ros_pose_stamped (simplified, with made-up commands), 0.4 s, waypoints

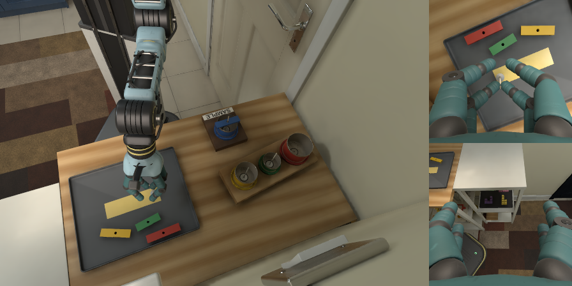R 391 -289 248, 60 48 -65, 59 -81 -5, 112, tips 19 -66 131, 19 66 131, -19 66 131, -19 -66 131. L 408 345 104, 38 9 -92, 23 -97 0, 12, tips 19 14 131, 19 -14 131, -19 -8 130, -19 8 131. Base. Camera 546 514 734, -45 -7 -89, -27 96 6
right_pose: {position: {x: 0.3914, y: -0.2889, z: 0.2480}, orientation: {x: -0.865, y: -0.273, z: -0.393, w: 0.151}}
right_gripper: {position: 0.1117}
right_thumb: {thumb_x: 0.0186, thumb_y: -0.0659, thumb_z: 0.1312}
right_index: {index_x: 0.0186, index_y: 0.0657, index_z: 0.1312}
right_middle: {middle_x: -0.0186, middle_y: 0.0657, middle_z: 0.1312}
right_ring: {ring_x: -0.0186, ring_y: -0.0657, ring_z: 0.1312}
left_pose: {position: {x: 0.4079, y: 0.3447, z: 0.1043}, orientation: {x: -0.973, y: -0.113, z: -0.199, w: 0.023}}
left_gripper: {position: 0.0121}
left_thumb: {thumb_x: 0.0188, thumb_y: 0.0143, thumb_z: 0.1312}
left_index: {index_x: 0.0186, index_y: -0.0140, index_z: 0.1307}
left_middle: {middle_x: -0.0186, middle_y: -0.0077, middle_z: 0.1303}
left_ring: {ring_x: -0.0186, ring_y: 0.0079, ring_z: 0.1306}
base: {forward: 0.0000, left: 0.0000, turn_left: 0.000}

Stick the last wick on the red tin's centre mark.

right_pose: {position: {x: 0.3911, y: -0.2886, z: 0.2483}, orientation: {x: -0.865, y: -0.273, z: -0.393, w: 0.151}}
left_pose: {position: {x: 0.3213, y: 0.4754, z: 0.1754}, orientation: {x: -0.953, y: -0.226, z: -0.196, w: 0.047}}
left_thumb: {thumb_x: 0.0188, thumb_y: 0.0145, thumb_z: 0.1312}
left_index: {index_x: 0.0186, index_y: -0.0144, index_z: 0.1312}
left_middle: {middle_x: -0.0186, middle_y: -0.0040, middle_z: 0.1290}
left_ring: {ring_x: -0.0186, ring_y: 0.0042, ring_z: 0.1293}
base: {forward: -0.0002, left: 0.0000, turn_left: 0.000}
